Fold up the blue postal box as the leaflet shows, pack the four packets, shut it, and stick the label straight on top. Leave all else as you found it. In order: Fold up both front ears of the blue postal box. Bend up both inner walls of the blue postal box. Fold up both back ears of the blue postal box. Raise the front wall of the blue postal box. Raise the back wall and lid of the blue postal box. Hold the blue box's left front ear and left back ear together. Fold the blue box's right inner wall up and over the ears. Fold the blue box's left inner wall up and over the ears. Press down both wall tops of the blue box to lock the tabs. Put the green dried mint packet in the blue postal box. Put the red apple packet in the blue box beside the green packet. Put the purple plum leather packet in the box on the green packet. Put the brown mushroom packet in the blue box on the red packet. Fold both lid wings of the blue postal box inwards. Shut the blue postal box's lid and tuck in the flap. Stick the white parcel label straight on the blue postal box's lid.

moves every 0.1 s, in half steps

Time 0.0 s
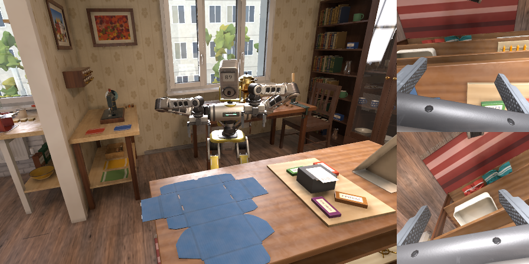C521 R497633575500600500600500497110e437590614 L576615559500600500600500497110e639571591

hold
B503500494
B509500479
B517499461
R497502500 B523499449
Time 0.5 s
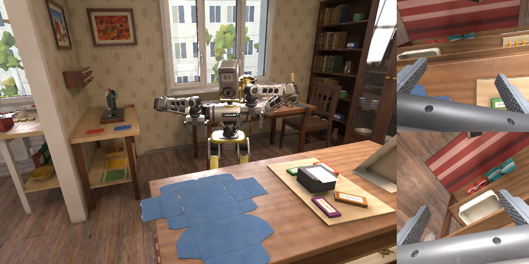C521 R490633575500600500599500489110e435590618 L568615553500600500599500489110e635571583

L497500500 B524499446
B521499453
L500500500 B513499469
B505500488
R503498500 L504500502 B500500498
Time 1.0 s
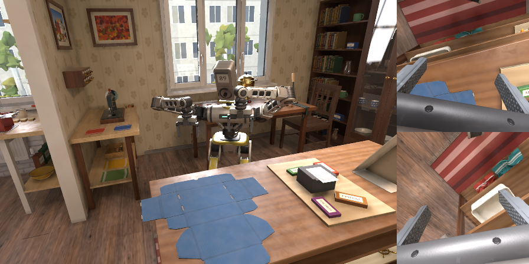C521 R480633576500600500597500477110e429590626 L554615544500600500597500477110e623571563

B500500499
B502500496
B503500494
B504500492
B504500490
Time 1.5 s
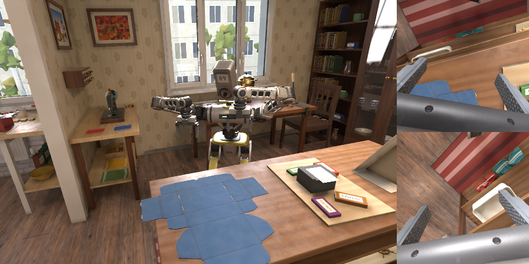C521 R479633576500600500597500476110e429590627 L553615543500600500597500476110e622571561

B505500489
B505500488
B506500487
B506500485
B507500484
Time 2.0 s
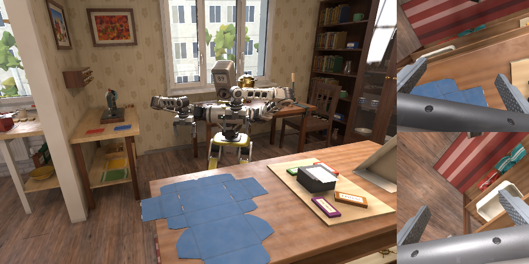C521 R474633577500600500596500471110e427590630 L546615540500600500596500471110e617571555

B507500484
B508500484
B508500483
B508500482
B507500482
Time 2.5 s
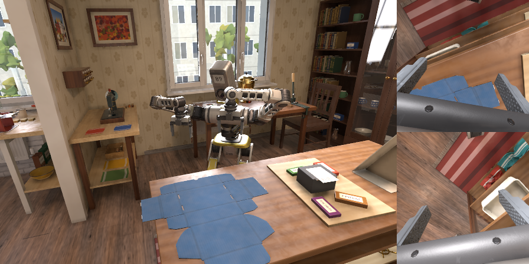C521 R469633578500600500594500465110e426590634 L539615537500600500594500465110e610571548

B507500482
B508500482
B508500483
B507500484
B507499484
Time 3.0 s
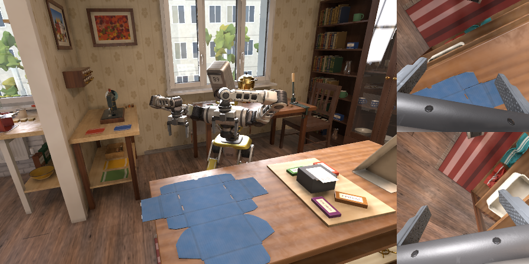C521 R464633580500600500591500459110e424590639 L531615534500600500591500459110e603571540

B507499485
B506500486
B505500487
B505500488
B505500490
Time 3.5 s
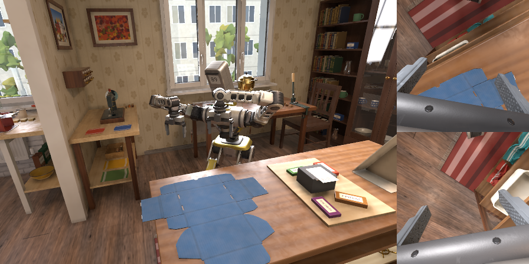C521 R460633582500600500589500454110e423590642 L524615533500600500589500454110e596571535

B504500491
B503500493
B502500494
B502500496
hold
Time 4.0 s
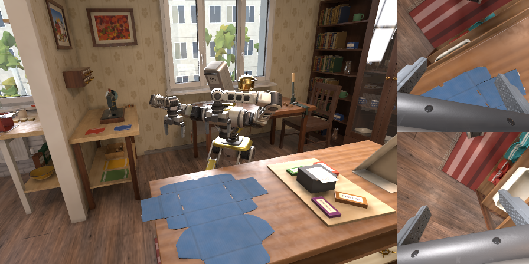C521 R458633582500600500588500452110e423590644 L522615532500600500588500452110e593571532

hold
B500500499
hold
B501500498
B501500498
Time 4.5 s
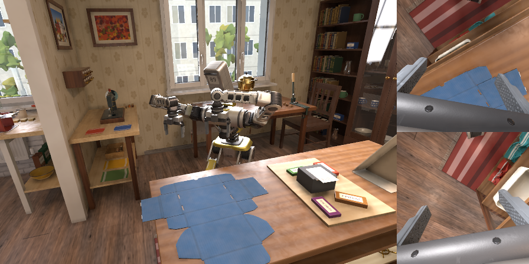C521 R458633583500600500588500452110e423590644 L521615532500600500588500452110e593571532

B501500497
B502500497
B502500496
B502500495
B502500495
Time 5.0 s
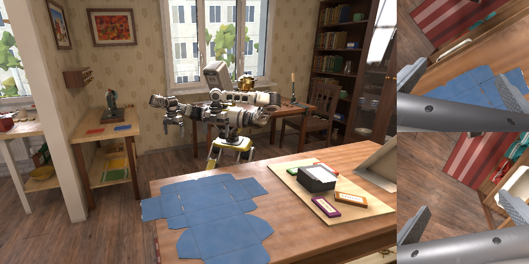C521 R457633583500600500587500451110e423590645 L519615532500600500587500451110e591571531

B503500494
B503500494
B503500493
B503500493
B503500493
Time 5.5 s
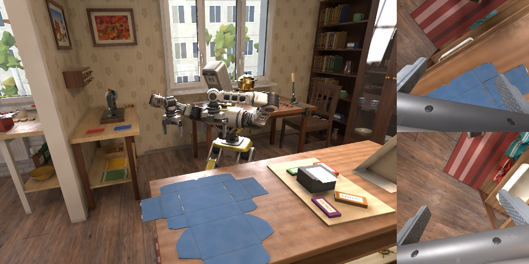C521 R455633584500600500586500449110e422590647 L516615531500600500586500449110e588571528

B503500493
B503500492
B504500491
B504500491
B504500491
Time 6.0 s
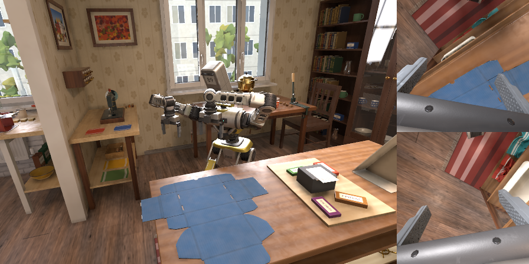C521 R453633585500600500584500446110e422590649 L512615530500600500584500446110e584571525

B504500492
B504500491
B504500491
B504500491
B504500491
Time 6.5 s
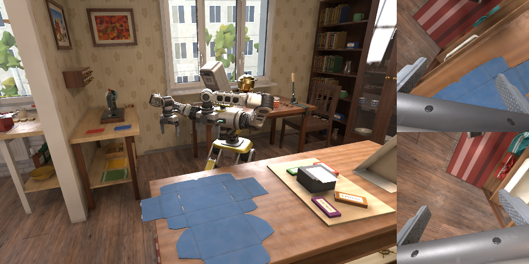C521 R450633586500600500582500443110e422590651 L508615530500600500582500443110e579571522

B504500491
B504500491
B504500491
B503500491
B503500492
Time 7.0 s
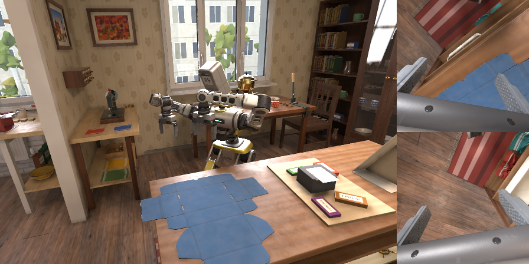C521 R448633588500600500580500440110e421590654 L503615529500600500580500440110e574571520

B504500492
B504500492
B503500492
B503500493
B503500494
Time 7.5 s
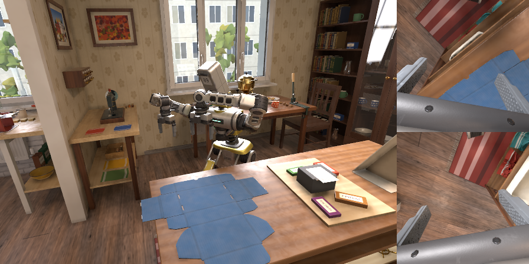C521 R446633589500600500579500438110e421590656 L500615529500600500579500438110e570571517

B503500494
B502500494
B502500494
B502500495
B502500496
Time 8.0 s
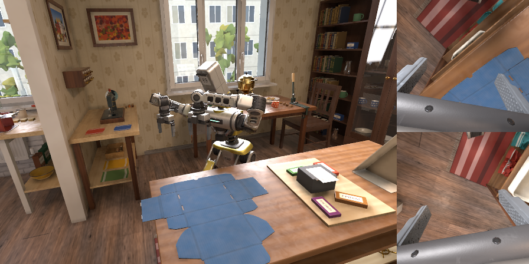C521 R444633590500600500577500437110e421590657 L497615529500600500577500437110e567571516

B502500497
B502500497
B501500497
hold
B500500499
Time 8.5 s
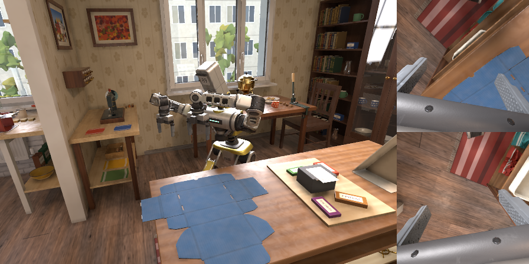C521 R444633591500600500577500436110e421590658 L496615529500600500577500436110e566571515

hold
B502500496
B507500486
B514500470
L497500500 B520499454
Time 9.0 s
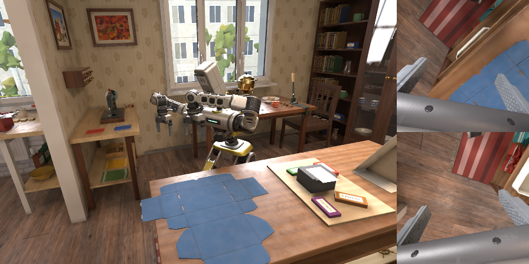C521 R440633594500600500573500431110e421590661 L488615529500600500573500431110e560571512

R498500501 L496500501 B526498441
B529498433
B531498430
B530498432
B527499439
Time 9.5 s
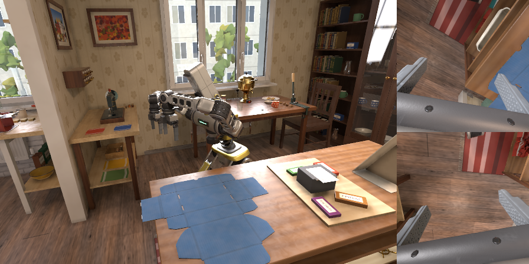C521 R425633609500600500554500416110e424590678 L455615534500600500554500416110e522571500

B522499450
B515499464
B508499480
R502500499
L503500498
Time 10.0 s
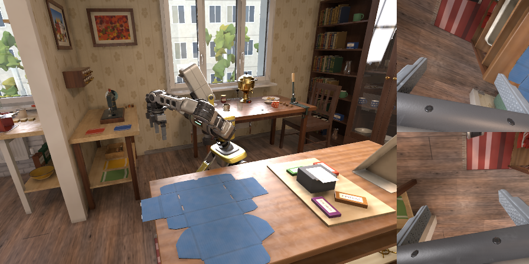C521 R421633615500600500546500411110e426590686 L444615538500600500546500411110e503571498

B499501502
B500501502
B500500503
B501500503
B501500503
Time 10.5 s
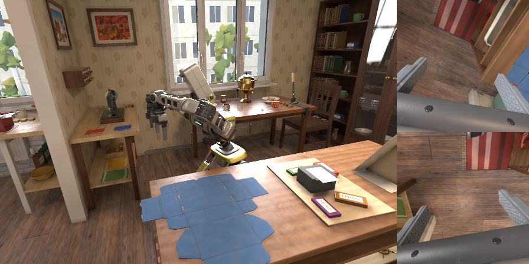C521 R421633614500600500546500411110e426590685 L445615537500600500546500411110e505571497

B500500504
B500500505
B500500506
B500500506
B500500506
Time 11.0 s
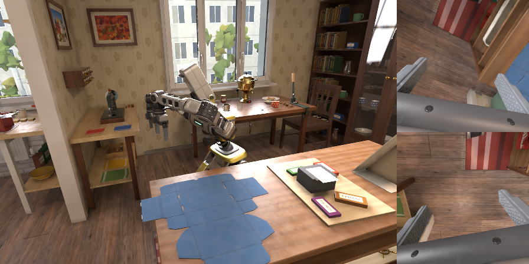C521 R421633612500600500548500412110e424590683 L446615535500600500548500412110e506571497

B500500507
B500500507
B500500508
B500500508
B500500508
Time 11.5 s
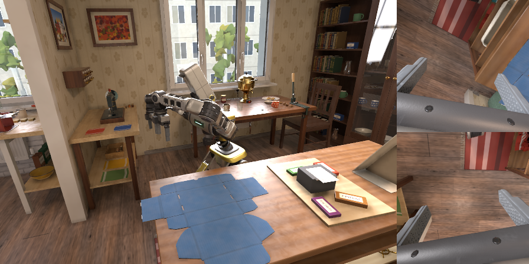C521 R420633609500600500551500414110e422590680 L449615533500600500551500414110e509571497

B500500508
B500500509
B500500509
B500500509
B500500509
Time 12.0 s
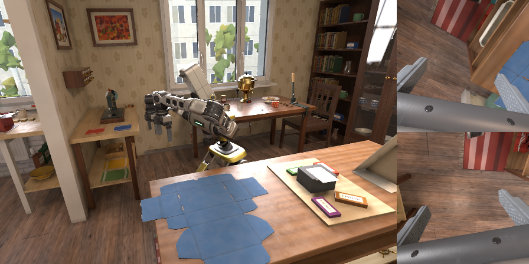C521 R420633606500600500554500416110e419590677 L451615531500600500554500416110e513571496

B500500509
B500500509
B500500509
B500500509
B500500509
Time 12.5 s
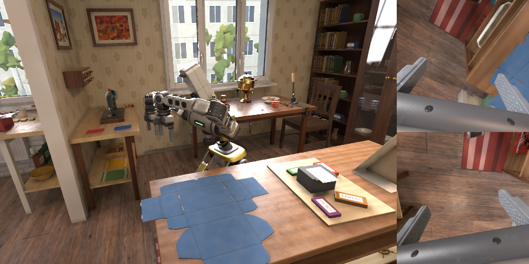C521 R420633603500600500556500417110e417590674 L453615529500600500556500417110e517571496

B500500509
B500500508
B500500507
B500500507
B500500507
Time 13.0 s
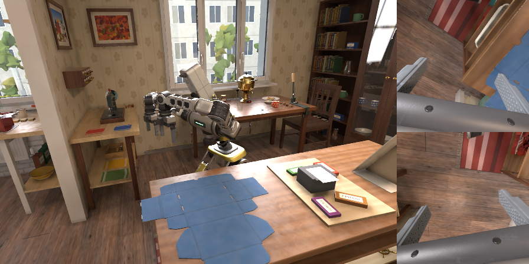C521 R420633599500600500559500419110e415590671 L456615527500600500559500419110e520571496

B500500507
B500500506
B500500506
B500500505
B500500505
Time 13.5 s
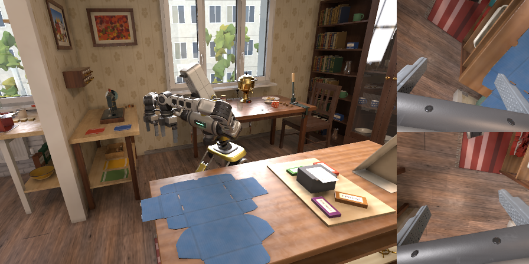C521 R420633597500600500561500420110e413590668 L457615525500600500560500420110e522571496

B500500504
B500500503
B500500502
B500500502
hold
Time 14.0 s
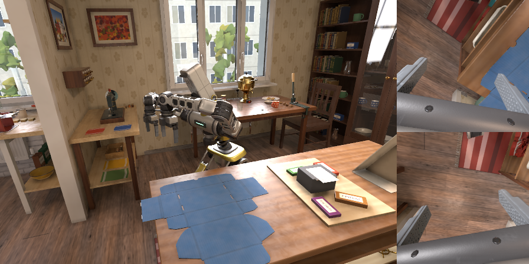C521 R421633596500600500561500421110e413590667 L458615525500600500561500421110e523571496

hold
B500500505
B500500519
B500500537
R500500497 L502500499 B500500552
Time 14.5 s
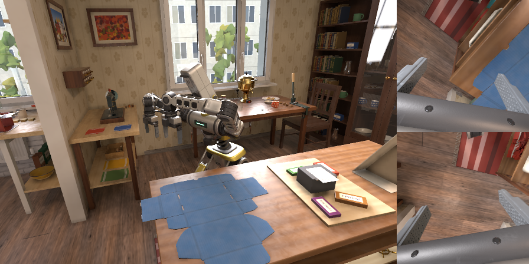C521 R421633589500600500567500426110e409590661 L464615520500600500567500426110e529571496

L502500499 B500500558
L502500499 B500500556
R500500500 B500500545
B500500528
hold
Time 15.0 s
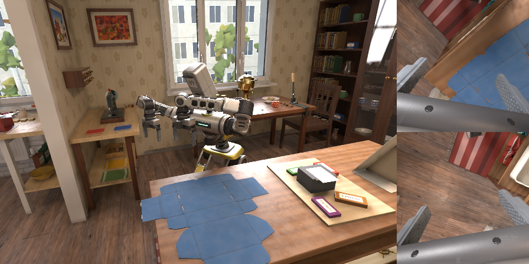C521 R425633573500600500578500438110e401590640 L479615512500600500578500437110e548571499

R500500503 L497500502 B500500501
B500500500
B500500503
B500500504
B500500505
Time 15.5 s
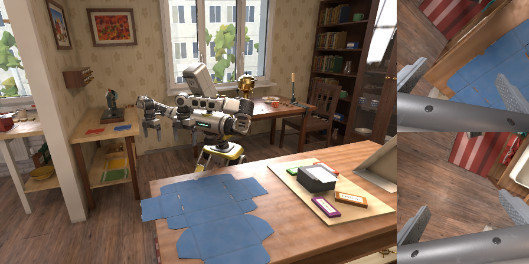C521 R425633572500600500578500438110e401590639 L479615512500600500578500438110e549571500

B500500506
B500500507
B500500508
B500500509
B500500510
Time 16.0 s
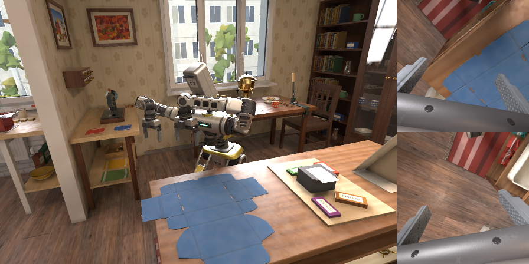C521 R426633570500600500580500440110e400590636 L481615511500600500580500440110e552571501

B500500511
B500500512
B500500512
B500500513
B500500514
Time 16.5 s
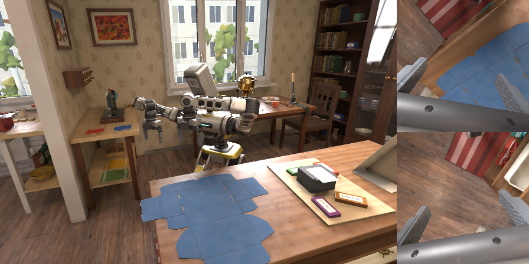C521 R428633565500600500583500444110e398590631 L486615509500600500583500444110e556571502

B500500515
B500500515
B500500515
B500500516
B500500517
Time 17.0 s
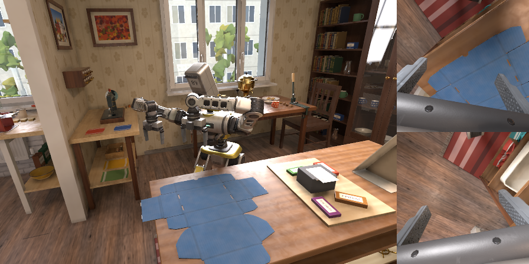C521 R430633560500600500586500448110e397590623 L491615507500600500586500448110e562571504

B500500517
B500500517
B500500518
B500500518
B500500518
